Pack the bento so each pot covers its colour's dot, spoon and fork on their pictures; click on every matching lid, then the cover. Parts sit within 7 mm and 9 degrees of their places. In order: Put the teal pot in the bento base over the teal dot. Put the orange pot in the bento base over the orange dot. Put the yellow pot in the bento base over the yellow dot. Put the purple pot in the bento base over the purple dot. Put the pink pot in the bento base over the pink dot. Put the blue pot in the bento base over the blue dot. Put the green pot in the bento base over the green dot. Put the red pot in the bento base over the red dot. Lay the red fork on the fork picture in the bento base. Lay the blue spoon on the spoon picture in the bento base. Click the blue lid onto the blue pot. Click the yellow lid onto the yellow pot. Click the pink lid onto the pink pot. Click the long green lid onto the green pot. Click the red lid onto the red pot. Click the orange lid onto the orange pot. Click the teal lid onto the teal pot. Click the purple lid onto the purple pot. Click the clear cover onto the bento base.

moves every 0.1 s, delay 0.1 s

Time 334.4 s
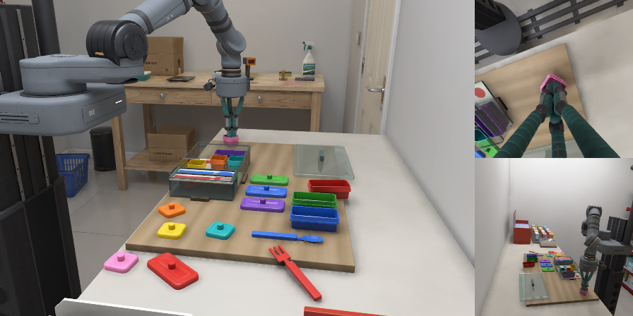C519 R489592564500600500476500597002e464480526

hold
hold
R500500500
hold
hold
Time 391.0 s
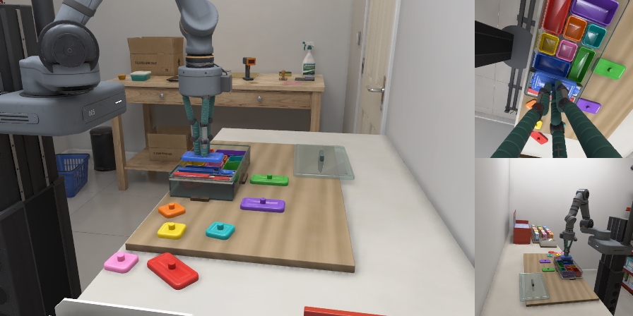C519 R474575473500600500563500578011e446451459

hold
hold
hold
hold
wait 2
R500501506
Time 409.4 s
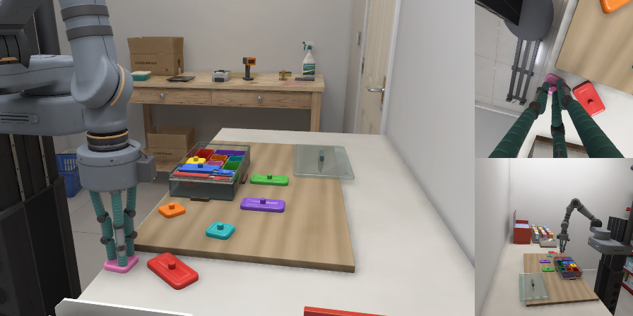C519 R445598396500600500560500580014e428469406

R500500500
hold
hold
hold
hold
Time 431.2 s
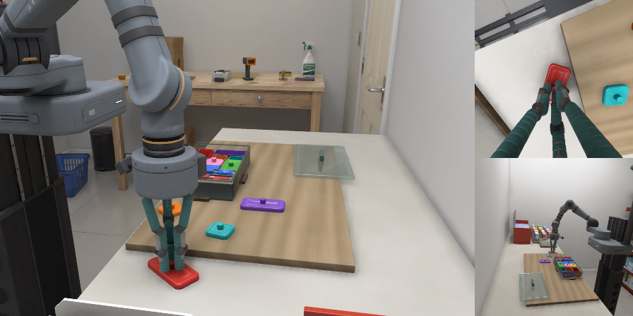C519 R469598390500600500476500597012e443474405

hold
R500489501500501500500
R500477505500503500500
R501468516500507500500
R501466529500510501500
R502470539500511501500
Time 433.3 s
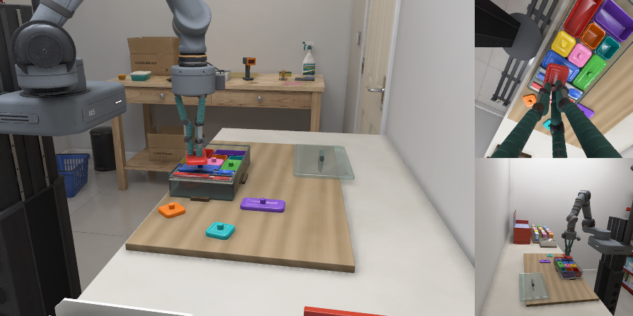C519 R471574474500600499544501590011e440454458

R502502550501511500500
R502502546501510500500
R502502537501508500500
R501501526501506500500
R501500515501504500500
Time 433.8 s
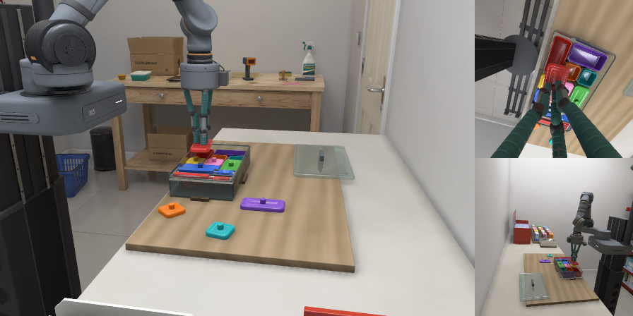C519 R472575501500600499561501579011e444458474

R501500508
hold
hold
hold
hold
hold
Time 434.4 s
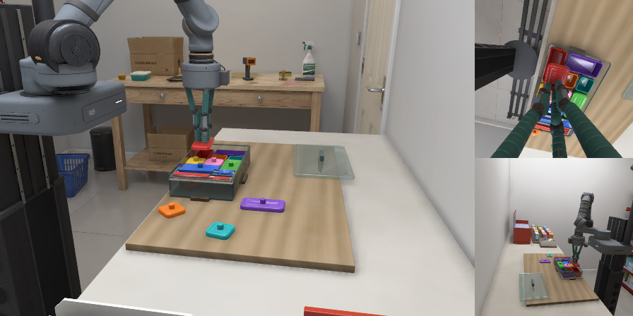C519 R472575504500600500563500577011e444458475

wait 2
R499501506500502500500
R499502513500503500500
R500503518499503499500
R500504518500504499500
R500505513
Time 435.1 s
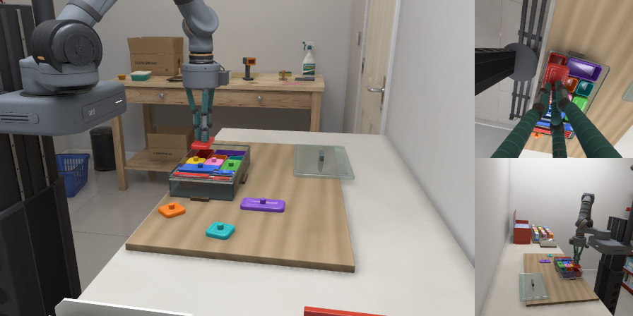C519 R471576510500600499567500575011e445460480

R500506507
R500508502500501500500
R500510500
R499510500
R499509501
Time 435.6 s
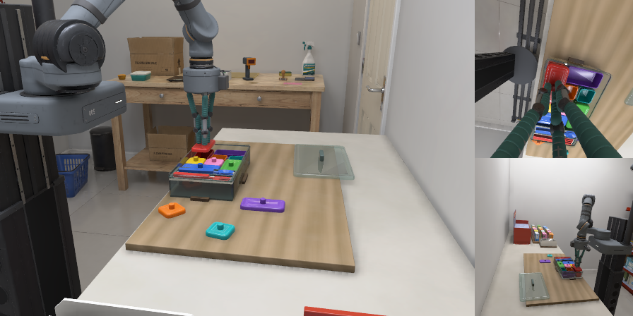C519 R471581513500600500568500573011e446463483

R499508500
R499508500
R499507500
R500506500
R500503500
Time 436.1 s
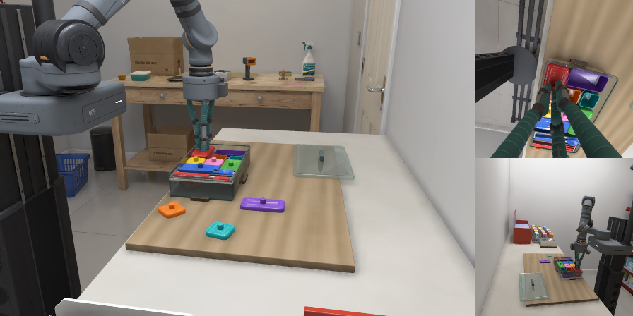C519 R471585513500600500568500573011e447465485

R499501500
hold
hold
hold
R500506500
R500510500
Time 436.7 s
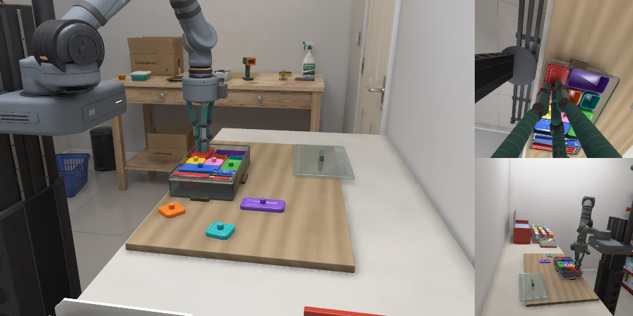C519 R471585513501600500568500573011e447465485

R500511500
R500510500
R500505500
R500502500
R500501500
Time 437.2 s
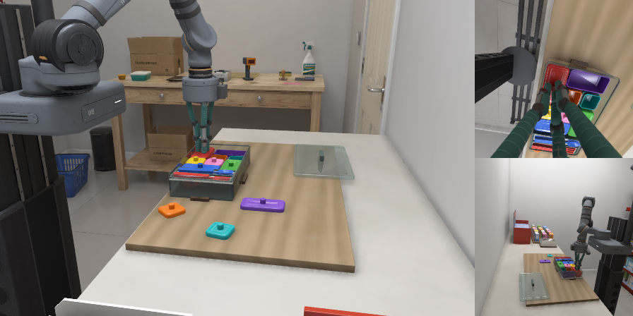C519 R471586513501600500568500573011e447465485

hold
hold
R500500500
R500499500500500501510
R500499500500500500506
R500499500
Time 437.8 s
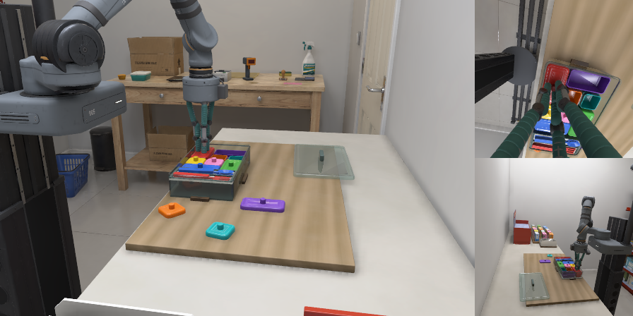C519 R471585513500600500568500573016e447465485

R499499499500500500500
R500498499
R499488497
R498478493500500500505
R496476477
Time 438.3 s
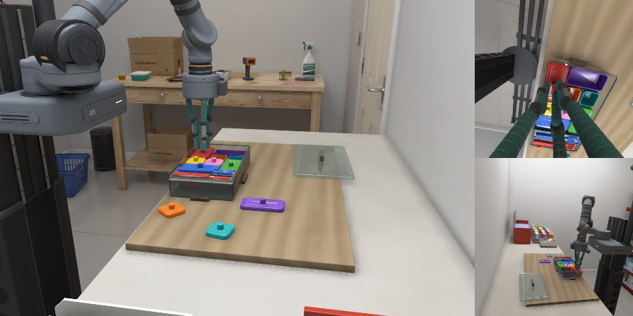C519 R470580511500600500568500573018e445461482

R493481460500499500500
R492487451
R491492448
R491497447
R491500447499499501500
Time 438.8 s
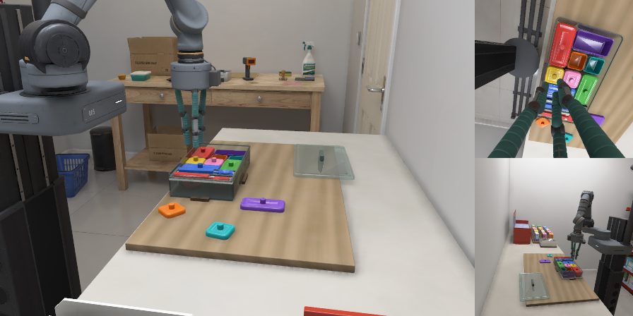C519 R466574486501600501568499574023e438453463

R491502447e487497470
R491504447
R491506448
R491508449
R492512450499499500500
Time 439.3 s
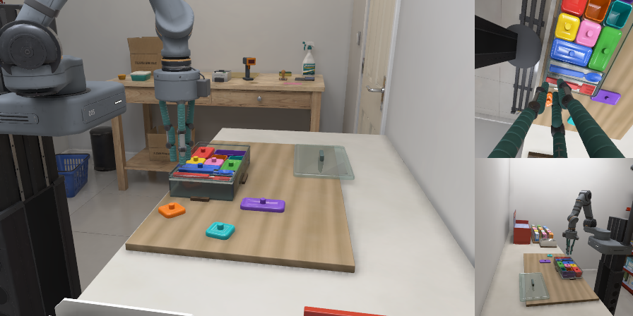C519 R462576457500600500567500574023e433452447

R492515454
R494516465
R496516478
R499512489
R500507496
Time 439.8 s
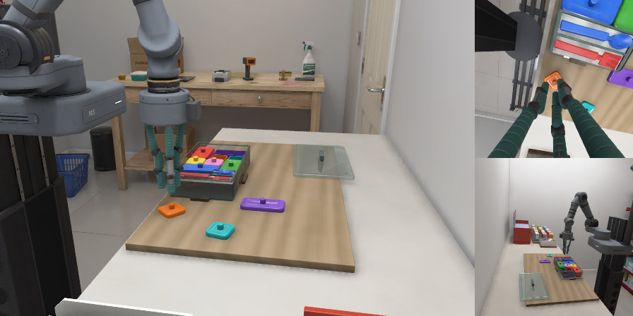C519 R460584440500600500566500575023e436456439

hold
hold
hold
hold
hold
R501510499500499500500
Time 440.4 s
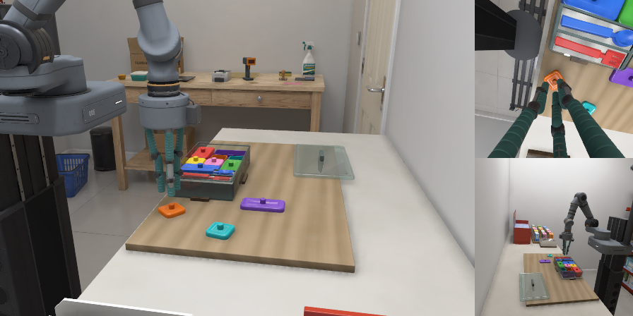C519 R460585440500600500566500575023e437457439

R502520498500498500500
R502521499
R501516500
R500510500
R500505500
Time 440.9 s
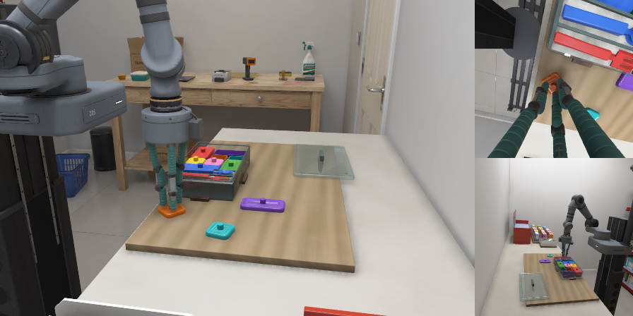C519 R460594440500600500565500576023e444464439

R500502500
hold
R500501500500500500490
R500501500500500500490
R500502500500500500490
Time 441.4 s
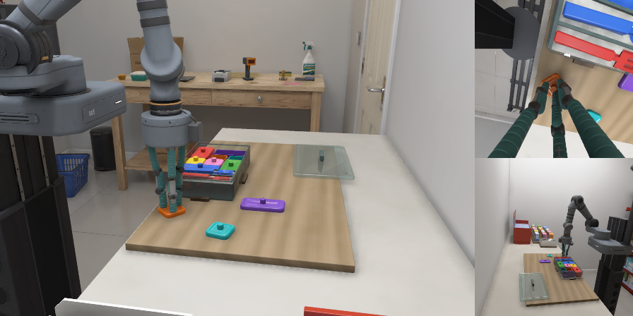C519 R461594440500600500565500576016e444464439

R499501499500500500484
hold
hold
hold
hold
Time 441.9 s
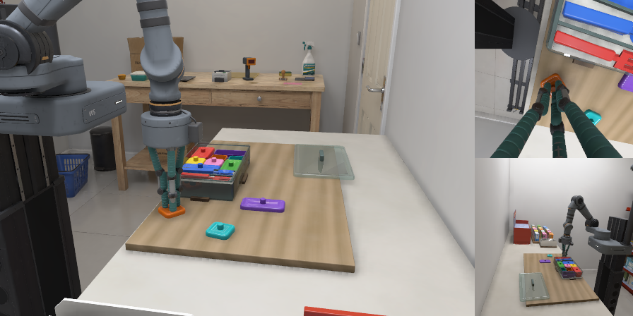C519 R461594440500600500565500576012e444464439

hold
hold
hold
hold
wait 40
R501489501500498500500
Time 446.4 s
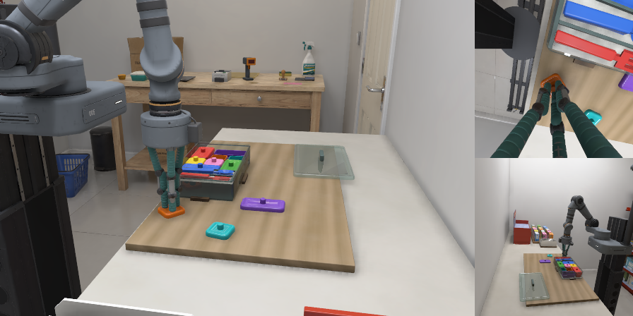C519 R460594440500600500565500576012e444464439

R502475503500495500500
R504465509500491501500
R509460517500488501500
R515464528500486501500
R520473537500485501500
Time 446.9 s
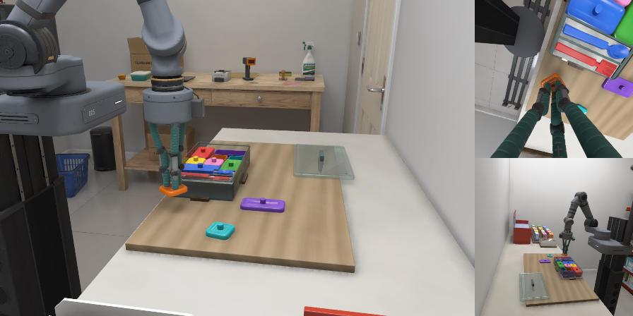C519 R462580443501600500555500583012e436454441

R523482543500485500500
R525489546501485500500
R525496547501485500500
R525500547501486500500e521510525
R525503547500486500500e521511527
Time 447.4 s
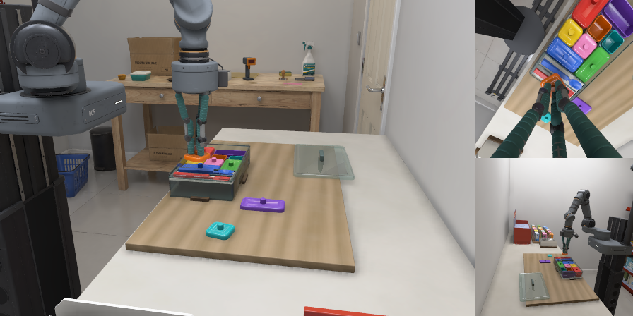C519 R475571469500600500527500596012e442453456

R523504545500485500500e522512528
R523506544501486499500
R522508541501487499500
R518507533501490499500
R512505523501493499500
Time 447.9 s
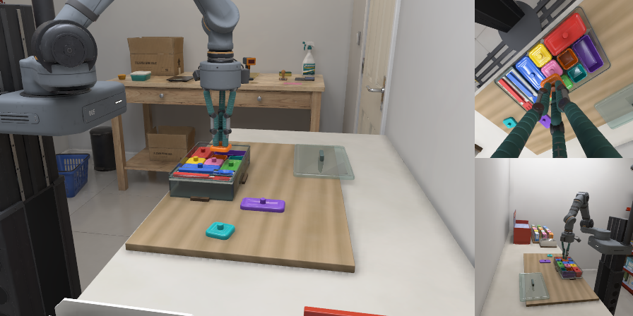C519 R486574491499600499504501600012e451459468

R507502513501495499500
R504501506
R502500502
R501500501500500500500
hold
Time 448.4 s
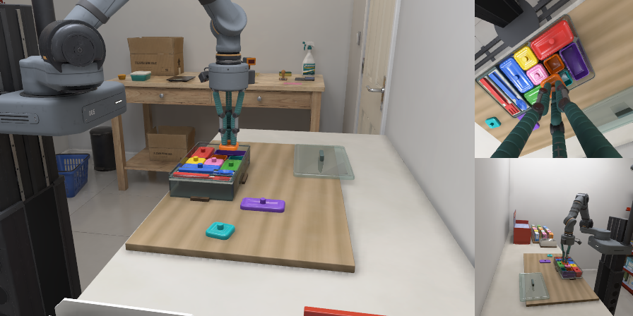C519 R490575498500600500496500600012e455461473

hold
hold
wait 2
R494501505
R489503510
R485505514
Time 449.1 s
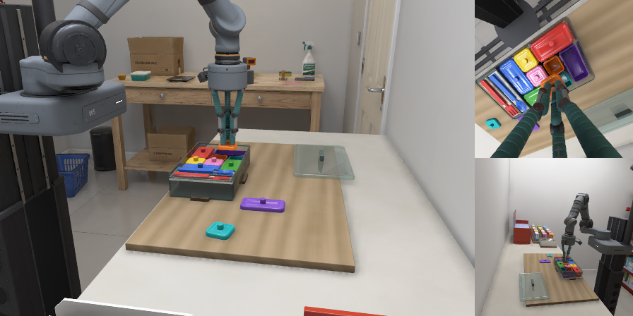C519 R487576500500600500496500600012e454461475

R484507515
R488508511
R494508505
R498509502
R500511500
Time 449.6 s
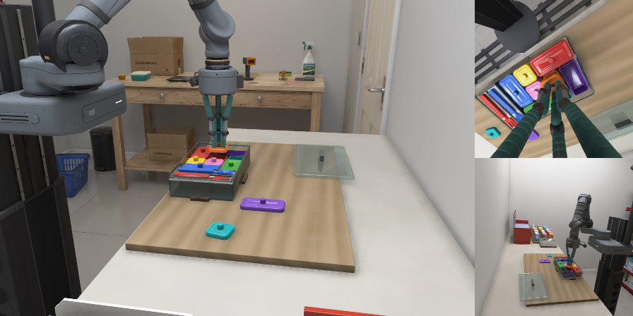C519 R482580505500600500496500600012e453462479

R501511500
R500511500
R500508500
R499506499
R499504499500501500500
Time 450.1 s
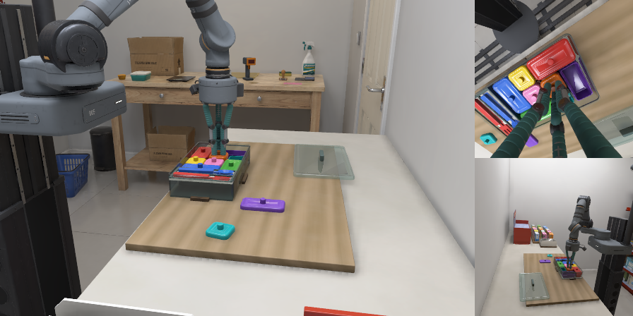C519 R482585505500600500496500600011e455465480

R498502498
hold
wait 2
R499506499
R499510499
R499511499
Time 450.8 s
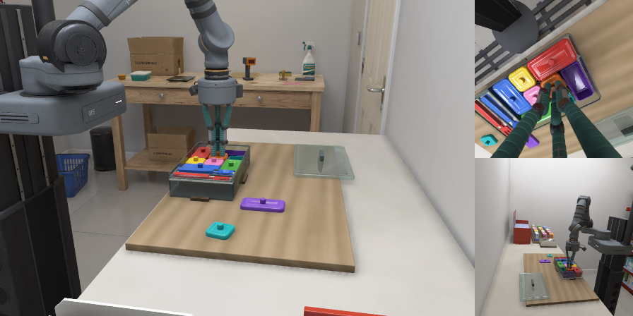C519 R482585505501600500497500600011e455466480

R499509498
R499506498
R499502498
R499501498
hold
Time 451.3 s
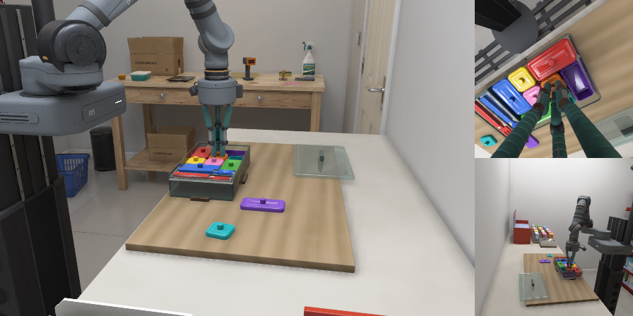C519 R482586505500600500497500600011e455465480

R499501499
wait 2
R499500500
R499499500500501500510
R500499500500501500506
hold
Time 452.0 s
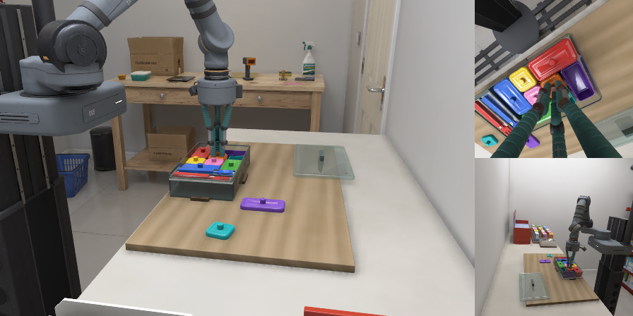C519 R481585504500600500498500600013e454465480

hold
R500498499
R500489497
R500479492500501500505
R501478476500502500500
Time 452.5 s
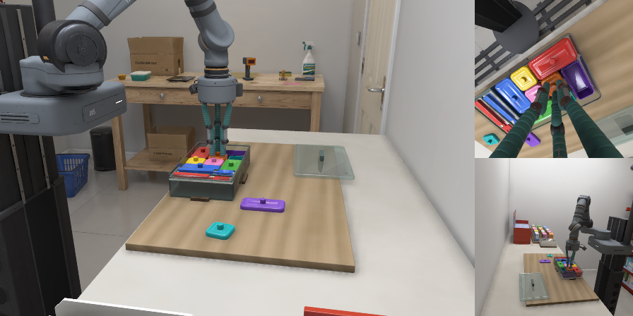C519 R482583504500600500498500600018e454464479

R502483459500503500500
R502490449500504501500
R502495447500504501500
R502499447499504500500
R503501447499504500500
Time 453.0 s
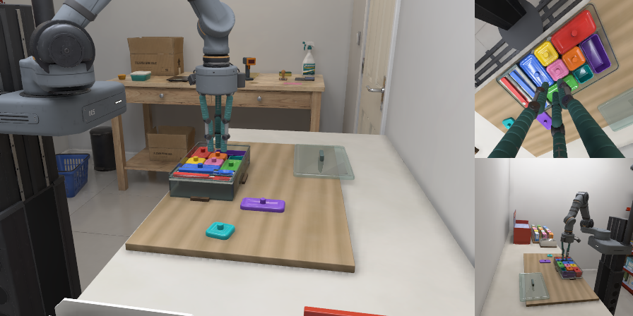C519 R483575480500600501504499600023e449457460

R503503447499504500500e495504469
R503504447500504500500e497504469
R502505446500503500500e498503469
R502506447499503500500
R502507447499504500500
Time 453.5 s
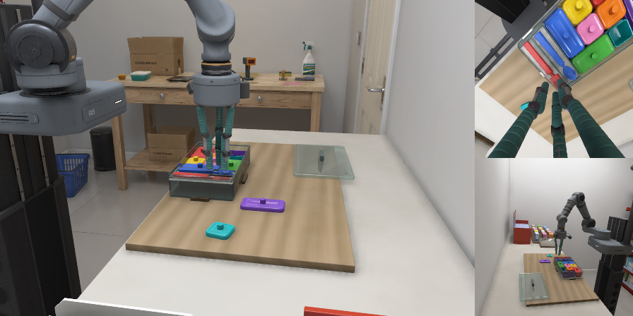C519 R485577453500600501511499599023e448458446

R503508448499504500500
R503509450499504500500
R502511453499504500500
R502511463500503499500
R501509474500502499500
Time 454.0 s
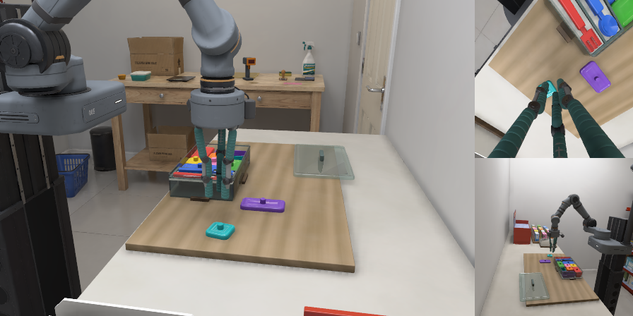C519 R487582424499600500518500598023e451464428

R501507485
R501505493
hold
R500501500
hold
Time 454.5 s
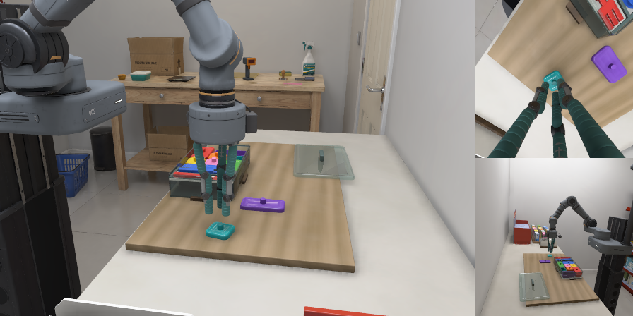C519 R487585418500600501520499598023e451466425

hold
hold
R501509500
R502519499499500500500
R502521499
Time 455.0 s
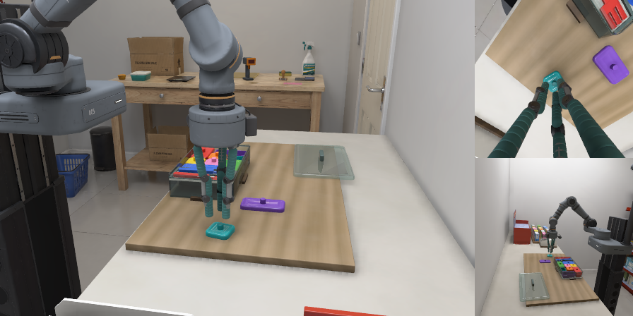C519 R488589418500600500520500598023e454468425

R501516500
R500510500
R500505500
hold
hold
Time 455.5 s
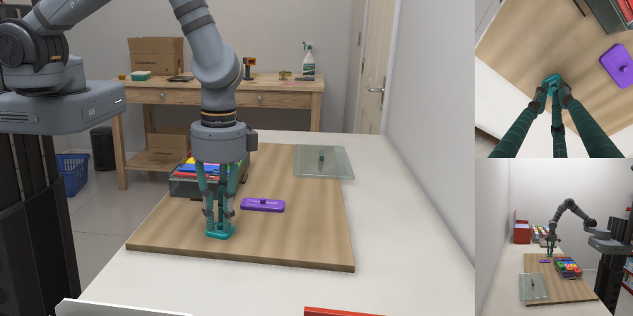C519 R488594418500600500520500598023e456471424

R500502500500500500490
R500502500500500500490
R500502500500500500490
R500502499500500500492
R500501499500500500493
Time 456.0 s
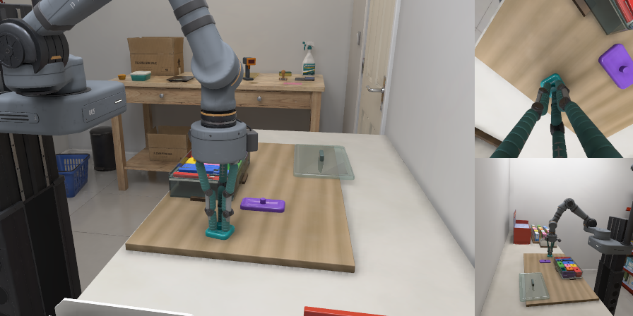C519 R488594418500600500519500598013e456471424

R500501499500500500487
hold
hold
hold
hold
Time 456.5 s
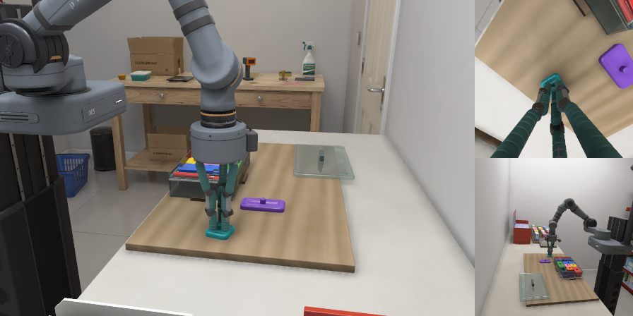C519 R488594418500600500519500598012e456471424

hold
hold
hold
hold
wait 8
R500489501
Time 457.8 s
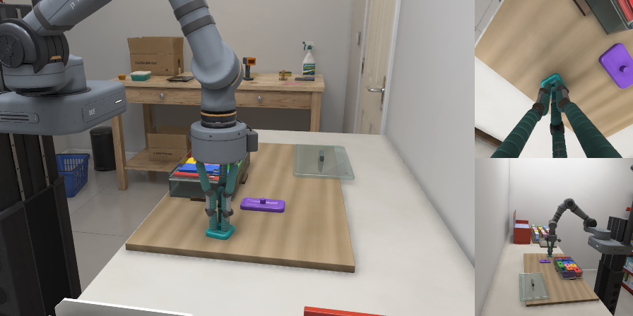C519 R488594417500600500519500598012e456471424

R500477504500499500500
R502468515500498501500
R505466527500497501500
R509471538500496501500
R509479545500496501500
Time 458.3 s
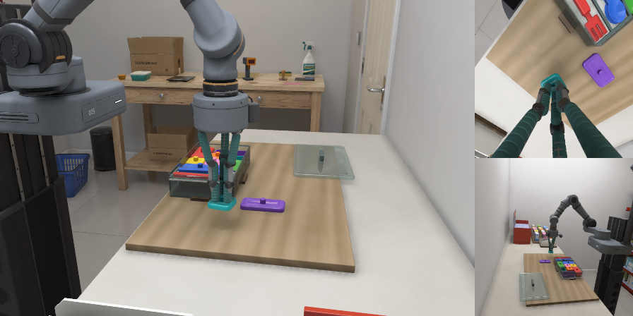C519 R490579428500600500515500599011e451461432

R510486548500496500500e500494528
R510490550501497500500
R510493551501497500500
R511496551500496500500
R510499551500496500500
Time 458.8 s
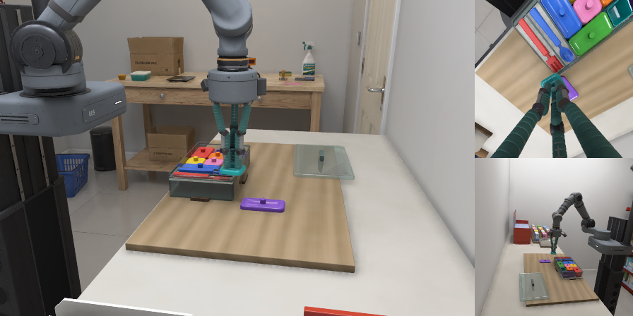C519 R494574453500600499509501600011e452459445

R510500550501496500500
R510501550501496500500
R510502550500497500500
R510503549500497500500
R509503545501497500500
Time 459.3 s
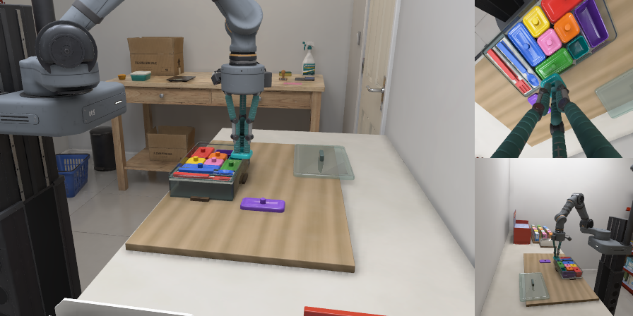C519 R499574483500600499502501600011e460462465

R507502536501497500500
R505502525501498499500
R503502514
R501501508500499500500
R501500503
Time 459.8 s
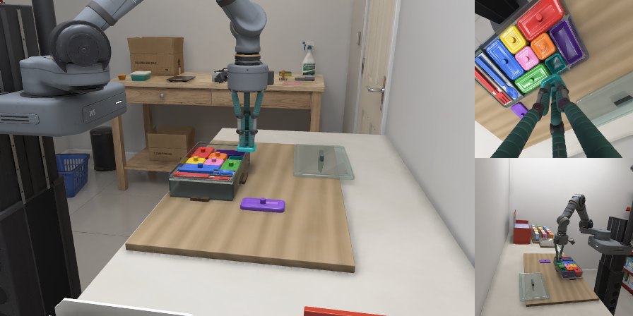C519 R501575496500600500498500600011e463464473

hold
hold
hold
hold
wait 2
R495500505
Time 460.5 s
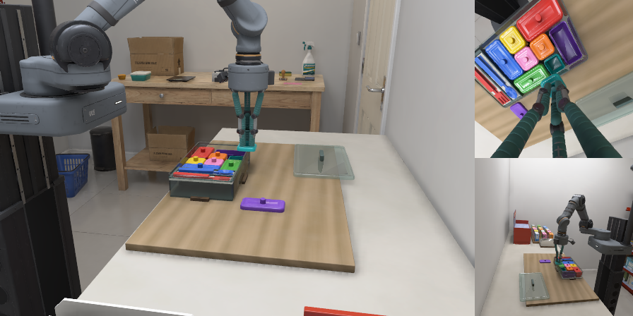C519 R502575496500600499498501600011e463464473

R489501511501500499500e493501504
R485503515e489500505
R484504515501499500500
R488505512
R493506507
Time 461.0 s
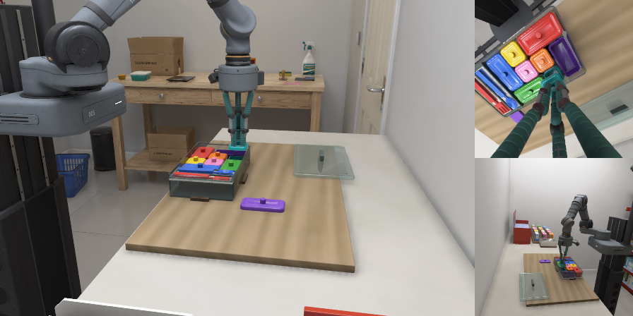C519 R495577502501600500497500600011e459464476

R497508502
R499510500
R501510500
R502510500
R502509500
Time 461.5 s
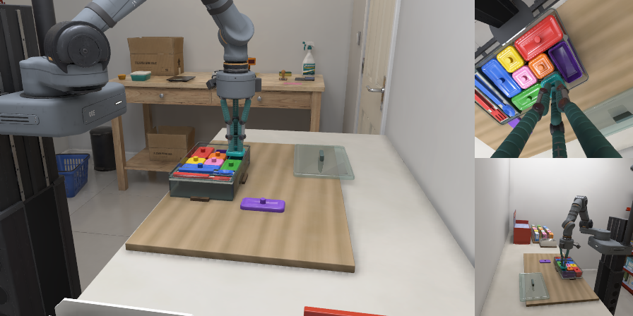C519 R494582503500600501497499600011e461467478

R501508500
R500506500
R500505500
R500503499
R500502498
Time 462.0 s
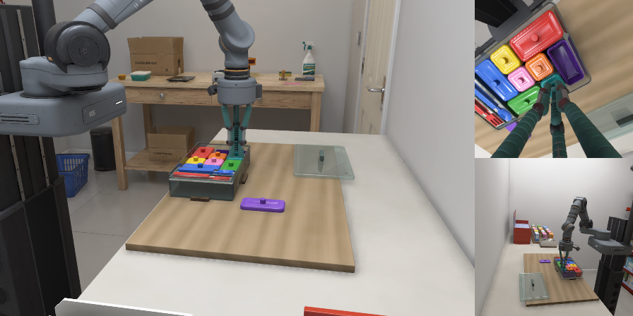C519 R494585503500600501497499600011e462468479

hold
R499501499
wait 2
R499505500
R499509499
R499510499
